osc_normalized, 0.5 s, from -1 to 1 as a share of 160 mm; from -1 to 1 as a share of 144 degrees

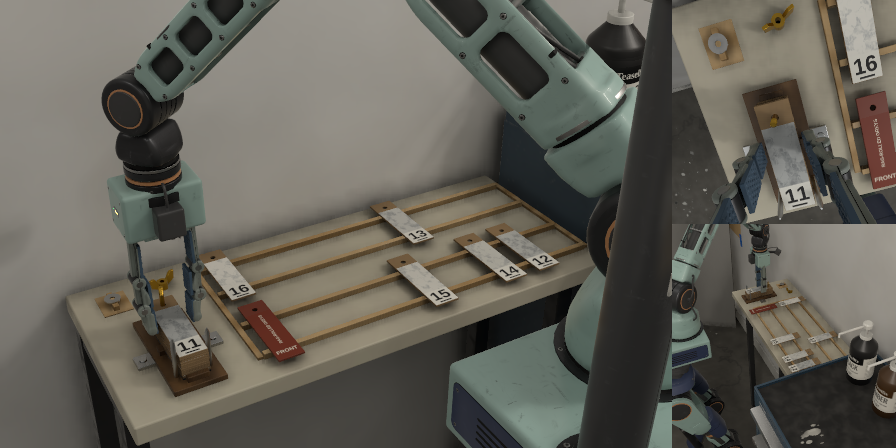R 464 318 60, 0 -1 -100, 0 -100 1, 43. Base. Camera -452 579 738, 76 -41 -51, -48 -88 -1

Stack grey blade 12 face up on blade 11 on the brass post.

[0.000, -0.033, 0.139, 0.000, 0.000, 0.000, 0.36, 0.000, 0.000, 0.000]
